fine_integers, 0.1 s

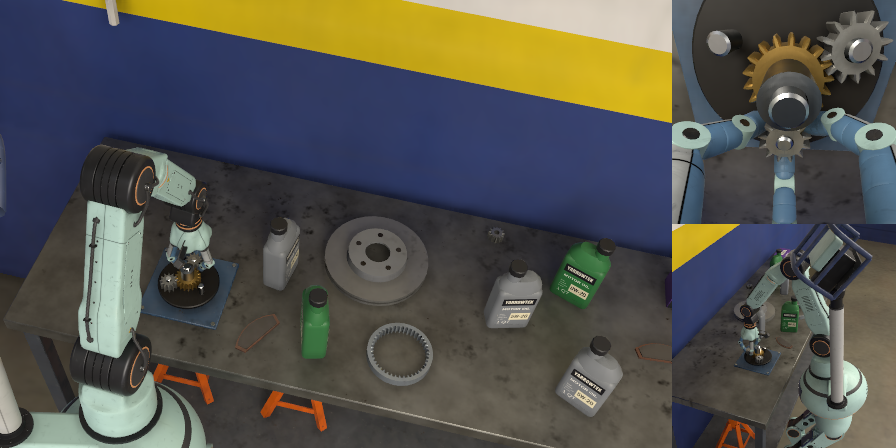R 340 -105 932, 1 -1 -100, 64 77 0, 30, tips 0 -23 146, 20 13 146, -20 12 146. Base. Camera -780 -328 2534, 61 -6 -79, 0 -100 7
33983,-10511,93210,10581,29420,-83,3049,0,-2263,14575,1990,1272,14565,-2008,1218,14630,0,0,0

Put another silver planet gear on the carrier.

34032,-10504,92754,10576,29408,-80,1545,0,-996,14035,311,487,13764,-119,207,13684,1,-3,0
